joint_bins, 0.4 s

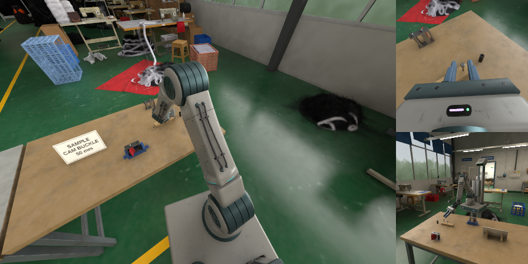R joints -10 37 8 108 -118 33 -42, 704 94 97, 79 -21 -58, -25 -97 0, 26. Torso joints 456. Base. Camera -2 125 665, 63 -21 -75, -32 -95 0

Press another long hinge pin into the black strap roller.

130 136 127 121 123 127 130 60 128 128 128 128
